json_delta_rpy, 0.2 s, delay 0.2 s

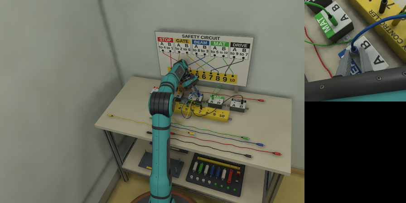R 800 -7 57, -28 -59 -76, -91 42 0, 20. Base. Camera -440 -353 1150, 66 38 -66, 39 -91 -14

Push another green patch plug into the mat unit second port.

{"arm": {"position": {"x": 0.7, "y": 0.2, "z": 2.4}}}
